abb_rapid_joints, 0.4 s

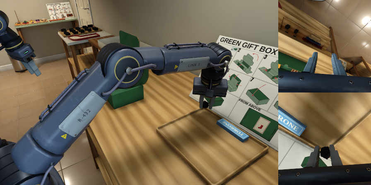R joints 12 49 -31 42 16 73 -50, 626 -471 57, 22 6 -97, -28 96 0, 24. L joints -47 -8 -21 113 -29 71 32, 356 189 183, 26 0 -97, 1 100 0, 34. Torso joints 379. Base. Camera 11 -584 478, 70 49 -52, 54 -84 -6
T_ROB_R: MoveAbsJ [11.7,49.3,-30.8,42.4,15.9,73.1,-49.8], vmax, fine, tool0;
T_ROB_R: g_MoveTo 24.1;
T_ROB_L: MoveAbsJ [-47.3,-7.7,-21.1,113.4,-28.8,70.6,32.2], vmax, fine, tool0;
T_ROB_L: g_MoveTo 34.1;
Set_torso [379.4];
Set_base [0.0,0.0,0.0];

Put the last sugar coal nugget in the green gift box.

T_ROB_R: MoveAbsJ [9.1,47.0,-31.5,46.6,15.1,71.5,-48.4], vmax, fine, tool0;
T_ROB_R: g_MoveTo 15.5;
T_ROB_L: MoveAbsJ [-47.3,-7.7,-21.2,113.4,-28.8,70.6,32.1], vmax, fine, tool0;
Set_base [0.0,-0.1,0.0];
